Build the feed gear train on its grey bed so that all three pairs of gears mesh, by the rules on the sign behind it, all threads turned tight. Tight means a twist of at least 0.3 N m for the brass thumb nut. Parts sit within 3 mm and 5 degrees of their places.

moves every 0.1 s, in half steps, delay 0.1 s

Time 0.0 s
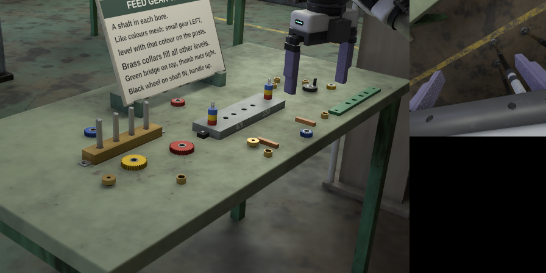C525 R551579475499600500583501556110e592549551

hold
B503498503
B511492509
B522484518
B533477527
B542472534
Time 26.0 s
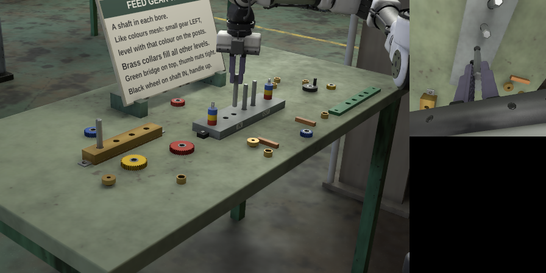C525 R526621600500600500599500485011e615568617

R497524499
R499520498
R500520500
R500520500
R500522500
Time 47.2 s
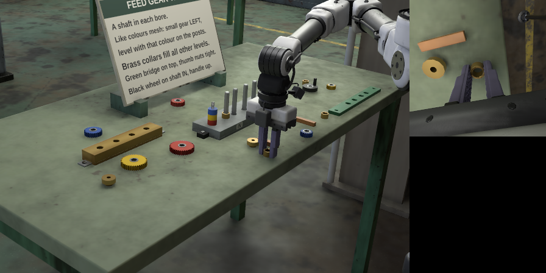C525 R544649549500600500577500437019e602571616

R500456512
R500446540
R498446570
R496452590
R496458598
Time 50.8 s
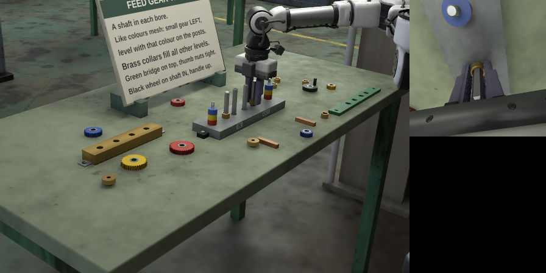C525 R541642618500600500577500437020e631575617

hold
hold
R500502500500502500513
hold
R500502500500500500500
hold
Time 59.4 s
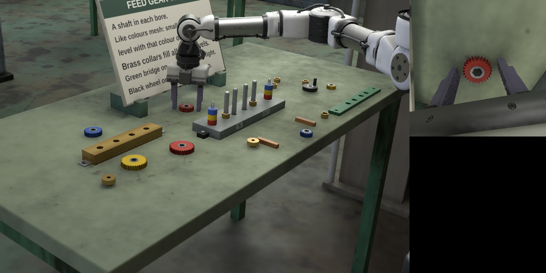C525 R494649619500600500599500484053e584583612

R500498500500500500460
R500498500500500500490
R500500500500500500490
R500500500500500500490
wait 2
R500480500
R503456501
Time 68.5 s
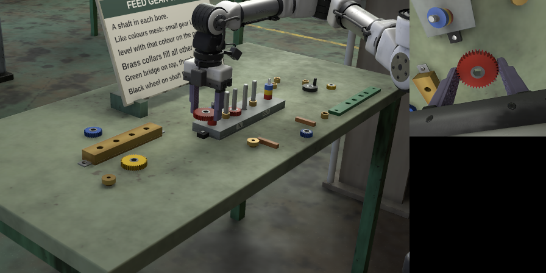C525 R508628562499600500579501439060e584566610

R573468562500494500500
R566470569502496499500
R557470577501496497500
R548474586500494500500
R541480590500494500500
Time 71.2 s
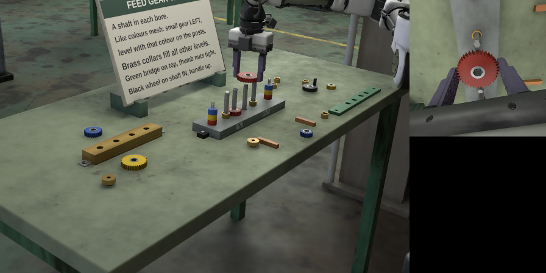C525 R535622611500600500587500451060e625569617

R497518495
R499524498
R500530500
R500540500
R500548500500502500500
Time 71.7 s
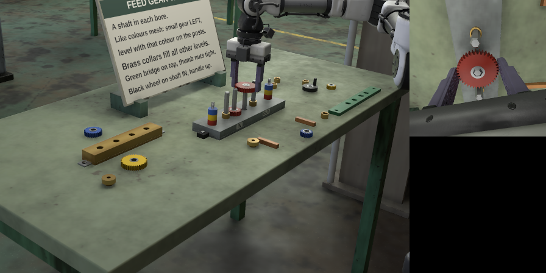C525 R534629610500600500587500451060e624572618

R499548498
R500540500
R500522500
hold
hold
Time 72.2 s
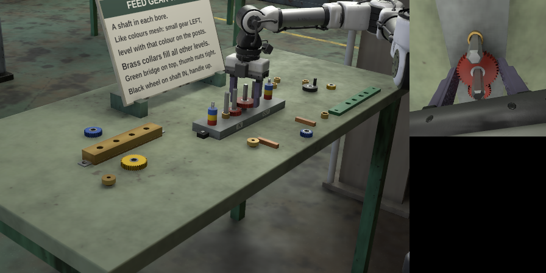C525 R534639610500600500587500450060e624577618

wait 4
R500496500
hold
hold
hold
R500500500
R500502500
R500506500
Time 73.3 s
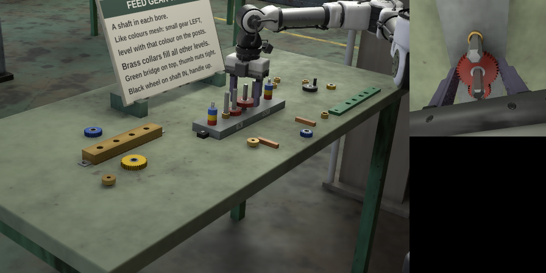C525 R534639610500600500587500450060e624577618

R500512500
R500514500
R500514500
hold
hold
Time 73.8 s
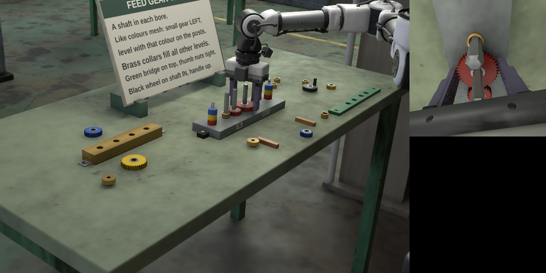C525 R534642610500600500587500450060e624579618

hold
R500500500500500500512
hold
hold
hold
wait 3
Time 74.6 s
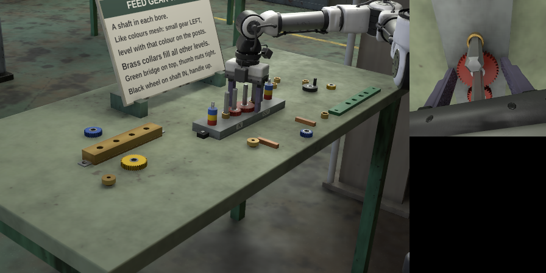C525 R534643610500600500587500450072e624579618

hold
R500488500
R500466500
R503438501
R504412500
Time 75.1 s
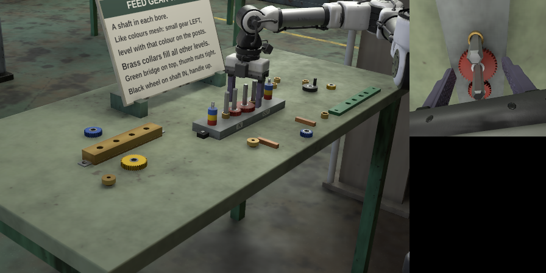C525 R534638610500600500587500450072e624577618

R524408501500502500495e522462493
R557426504500504500500
R585456507500506500500
R603486508500508500500
R608512509499510498500
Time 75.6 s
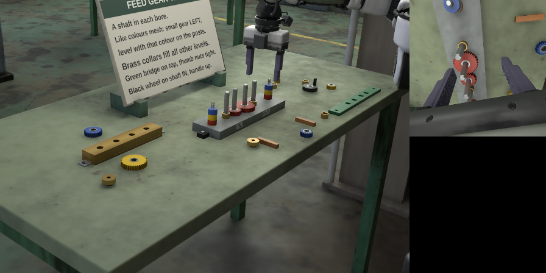C525 R548619611499600500585501447067e635569615

R607526507499510498495
R604534507499508498500
R603542508499508498495
R598550508499508498500
R593554507500508500495
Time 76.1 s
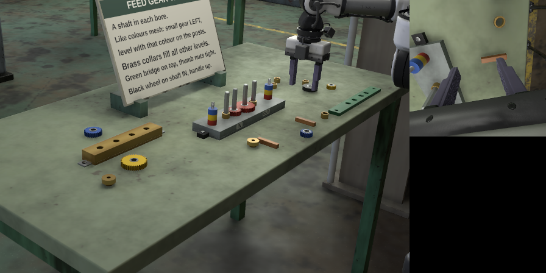C525 R577628613500600500580500440057e664574605

R577552505500506500500
R554546503500504500495
R530532502
R510516501499500498495
hold
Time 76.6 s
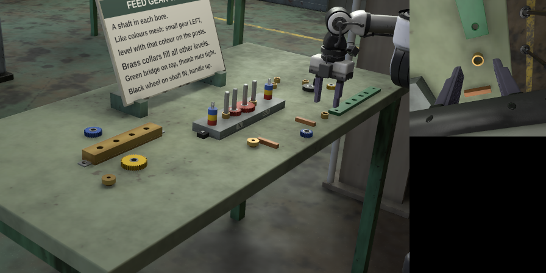C525 R592639613499600500578500437042e680581593

R500500500502500499496
hold
hold
R500516500
R500534500498502501500
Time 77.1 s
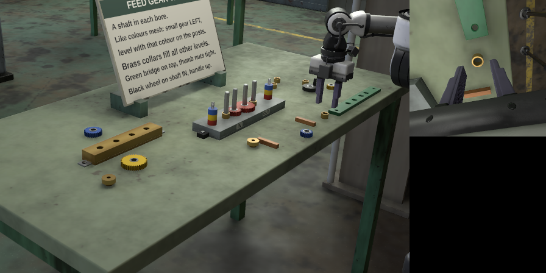C525 R592640614500600500578500437038e680581593

R500540500
R500536500500500500462
R499522498
R499510498
R500502500
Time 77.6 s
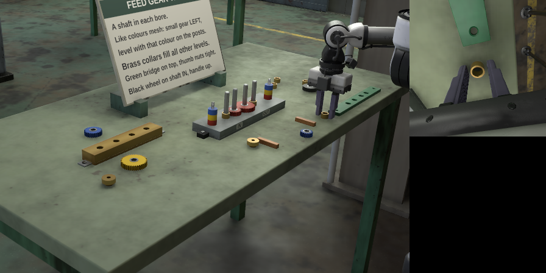C525 R592648613500600500577500437022e680585593

hold
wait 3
R496480500
R486458497
R459444488
R430444481e439478549
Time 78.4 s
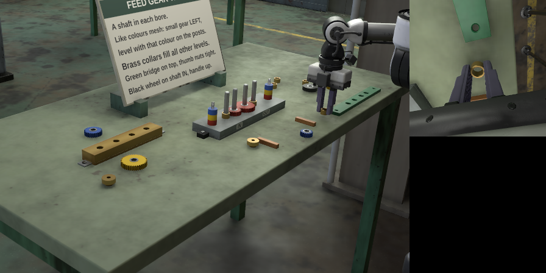C525 R591644613500600500577500437019e679583594

R411452476
R402460473
R399464472
R399466472500500500500
R400468474
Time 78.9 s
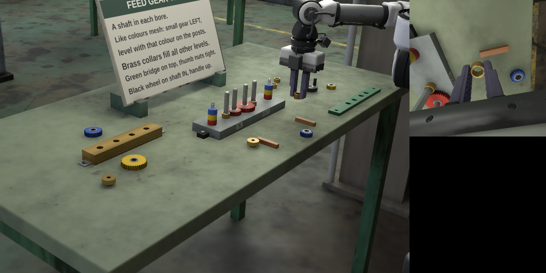C525 R567631607500600500577500437019e657576609

R400466474
R399466472
R399466472
R400468474
R404470476
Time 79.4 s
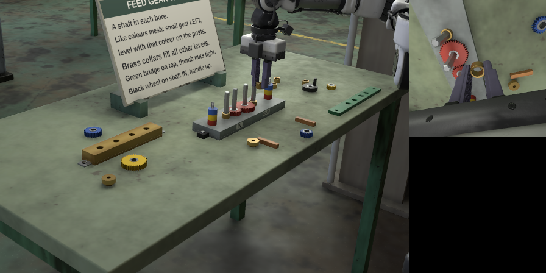C525 R540622599500600500577499436019e628569617

R425484479
R448498486
R474504493
hold
hold
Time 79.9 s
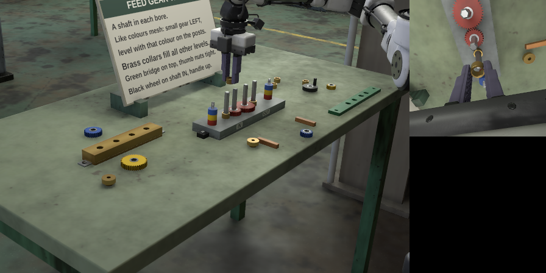C525 R522619595500600500577500437019e609566616

hold
R495512496500500500505
R490522492
R492524491
R497520495
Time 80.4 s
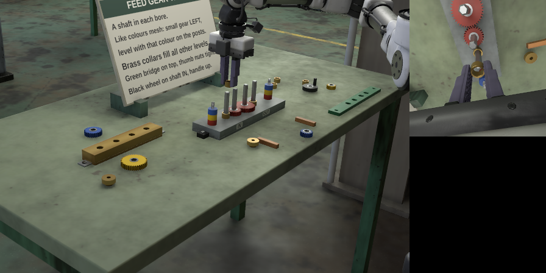C525 R521621594500600500577500437019e608568617

R499520498
R500526500
R500538500
R500548500
R500546500
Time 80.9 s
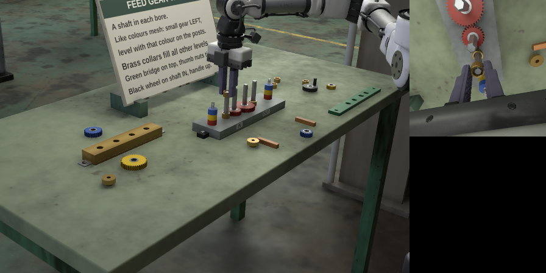C525 R520628593500600500577500437020e607571617

R500538500e497526502
R500530500
R499524498
R500512500
R500504500
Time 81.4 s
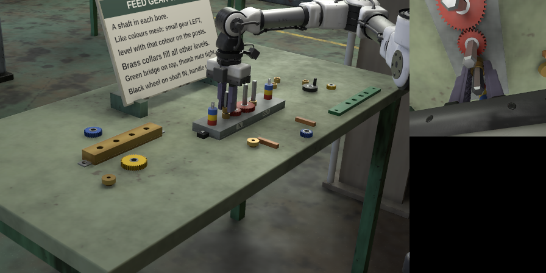C525 R520638593500600500577500437020e607577618

hold
hold
R500502500500500500513
hold
hold
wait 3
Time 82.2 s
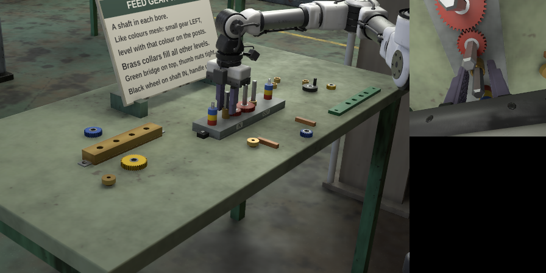C525 R520639593500600500577500437033e607577618

R500486500
R500466500
R501440502
R501416502
R509412518500500500506
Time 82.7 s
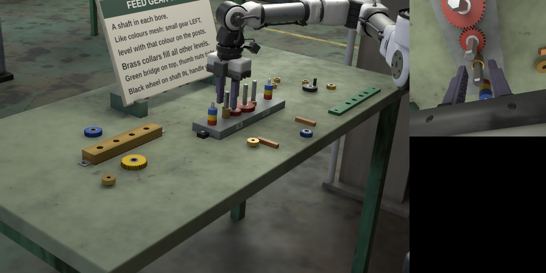C525 R520632593500600500577500437033e607573617

R522424545
R537450572
R546480587
R548500593
R549510595
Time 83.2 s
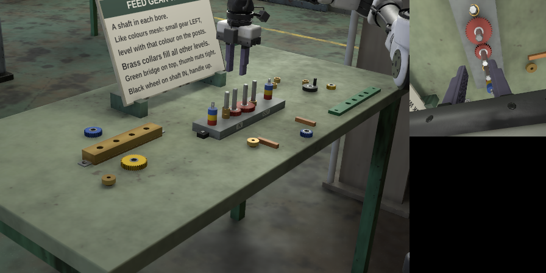C525 R528615607500600500577500436033e617566617

R549518595
R548522593
R547526591
R547530591
R547534591
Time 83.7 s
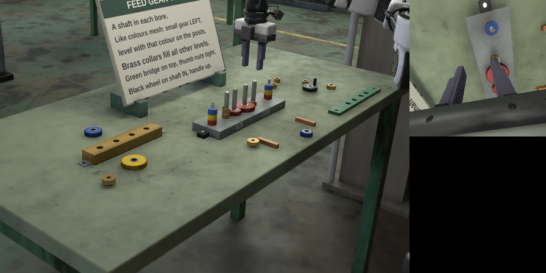C525 R541620633500600500577500437039e629570617

R546536590
R546536590
R546536590
R545538588
R544538586
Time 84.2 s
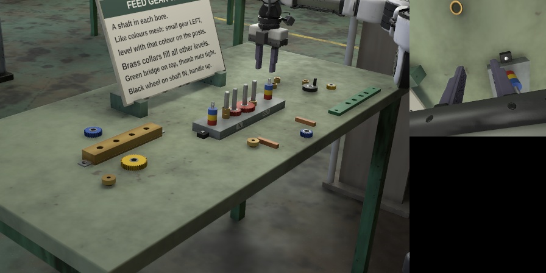C525 R554630657500600499577499437039e634576617

R538536573
R526534552
R514524529503500501500
R505512511
hold
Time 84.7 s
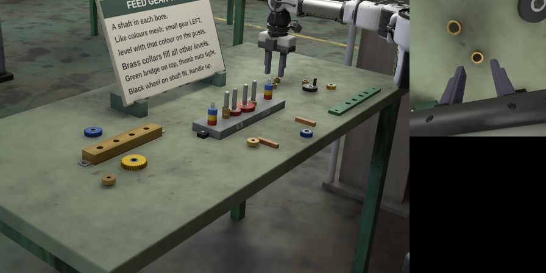C525 R563639674500600500577500437039e633581617

hold
hold
hold
R502518499
R503536501
R503544501
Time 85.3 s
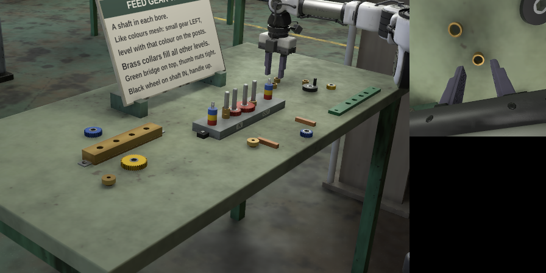C525 R563641674500600500577500437039e633581617

R501536502500500500461
R500524500
R500510500
hold
hold
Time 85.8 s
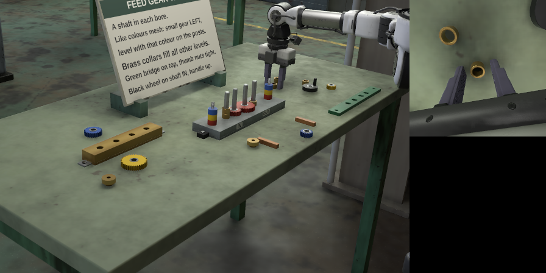C525 R563649674500600500577500437037e633585617

hold
hold
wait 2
R499478498
R496456491
R483440466e509480499
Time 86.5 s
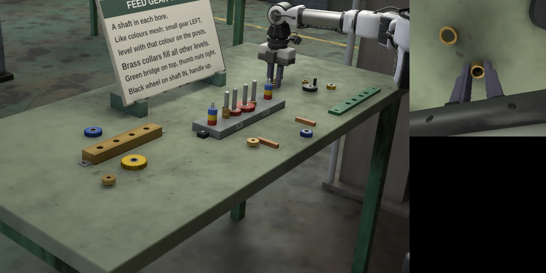C525 R563647674500600500577500437019e633585617

R471436440e509476496
R463440424
R460448416
R458448413
R457454411
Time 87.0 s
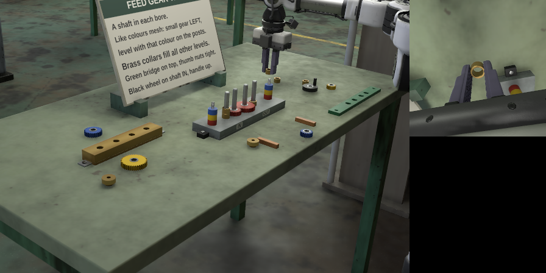C525 R555631658500600501577500437019e635577616

R456458409497500499500
R456462409
R455466408
R454472406
R453478404
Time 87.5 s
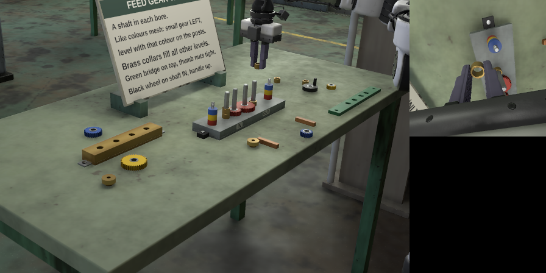C525 R543620634500600500577500436019e631570616

R453484404e456494505
R454490406
R457500411
R466510429
R477516453
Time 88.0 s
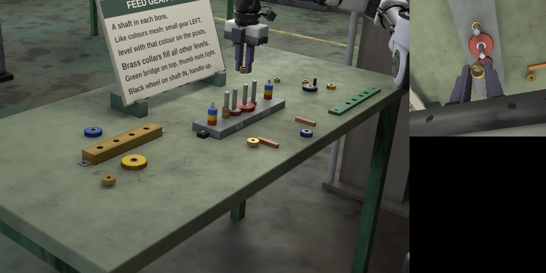C525 R531616608500600500577500436019e620568617

R489512479
R497504495
hold
hold
R495512496500500500505
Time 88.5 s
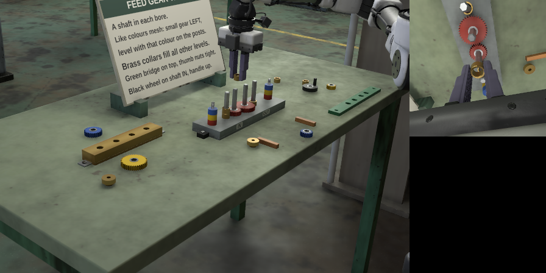C525 R527619602500600500577500436019e616568617

R492524491
R492526491
R497520495
R499520498
R500524500
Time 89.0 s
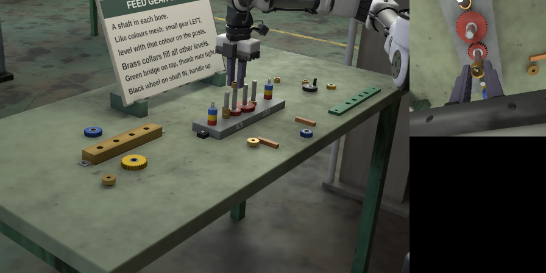C525 R526624600500600500577500437020e614570617

R500538500
R502548499
R500546500
R500540500
R500532500
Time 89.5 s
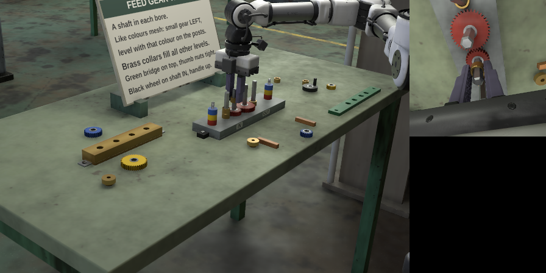C525 R526635600500600500577500437020e614575618

R500524500
hold
R500504500
hold
hold
R500500500500500500513
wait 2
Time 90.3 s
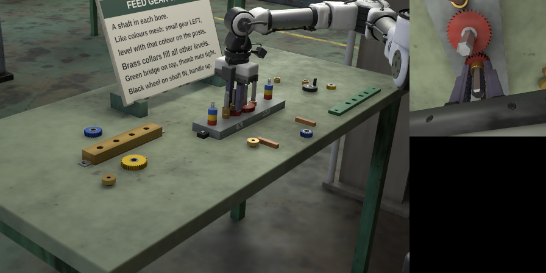C525 R526639600500600500577500437020e614578618

hold
hold
hold
R500490500
R500470500
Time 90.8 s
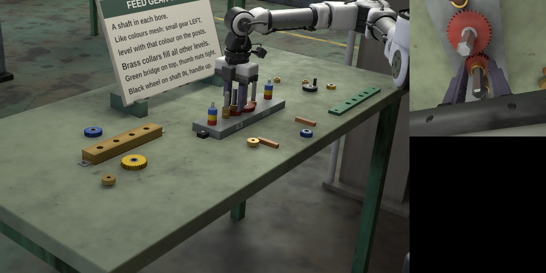C525 R526639600500600500577500437033e614578618

R501442502
R501416502
R515412512500500500515
R535422532
R554448551
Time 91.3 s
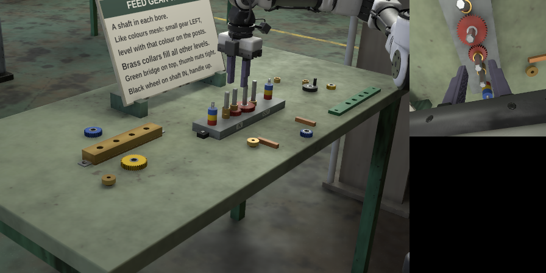C525 R528620602500600500577500437033e616569617

R569478563
R576498570
R577506572
R578512569
R578516569
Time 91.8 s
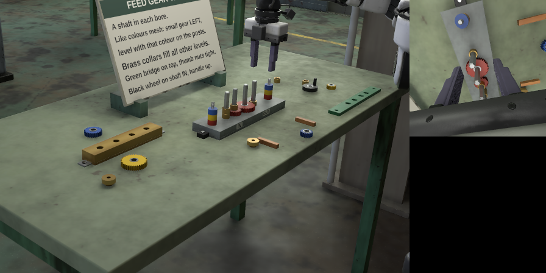C525 R548616620499600500577500437048e635568615

R576518570
R574520571
R575524568
R575526568
R575526568e540522484
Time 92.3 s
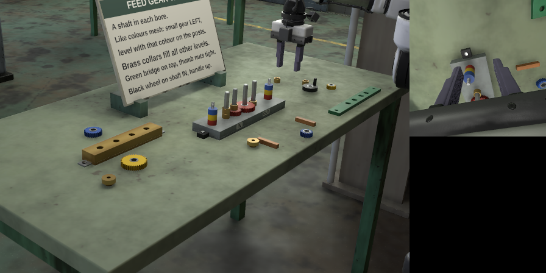C525 R569622639500600499577500437048e652573611

R573526569e535522484
R573528569e532518484
R576526570e529518486
R575526568e525514487
R575528568e516512492
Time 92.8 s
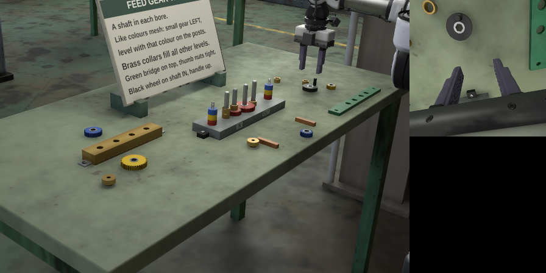C525 R589629657500600499577500437048e662578606

R575528568
R571526566
R559532555
R542530540
R524522523
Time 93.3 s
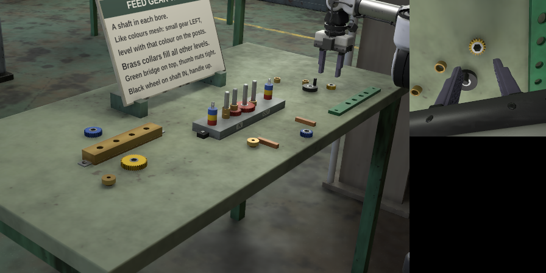C525 R608637674500600499577499437048e665582605

R510510508
R501502502
hold
hold
R502518499
R503536501503500501500
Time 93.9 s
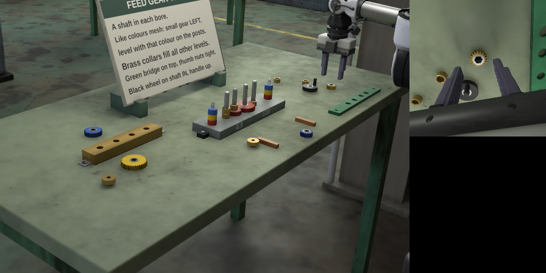C525 R610640676500600500577500437048e665583605

R503542501
R503536501500500500460
R502524499500500500460
R500510500500500500460
hold
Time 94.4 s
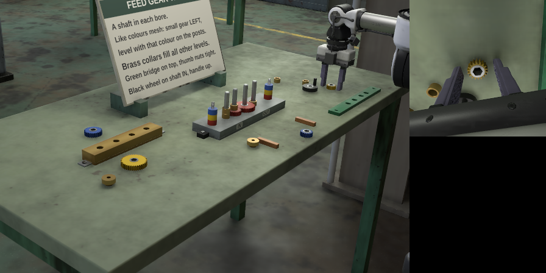C525 R611649676500600500577500437045e666588604

R500500500500500500462
hold
hold
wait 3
R500480500
R496458498
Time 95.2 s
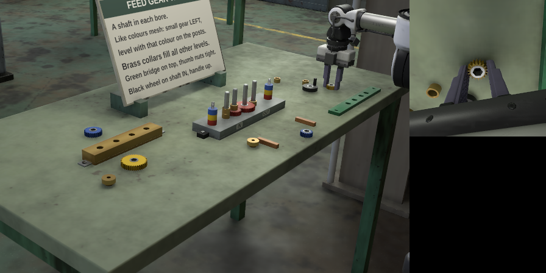C525 R611648676500600500577500437028e666588604

R481440486
R463432469500498500500
R445442452500496500500
R432460439
R424474434497496499500
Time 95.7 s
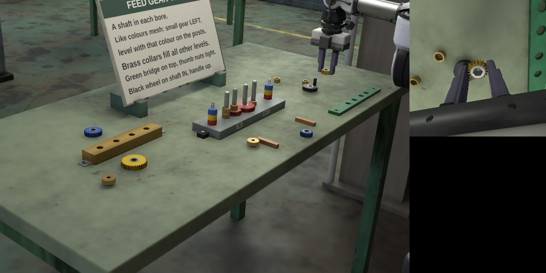C525 R601633668500600501578501438028e666580604

R423480436497496499500e479494511
R423480436500496500500e474496515
R424480434500496500500
R424480434498494501500
R423482433
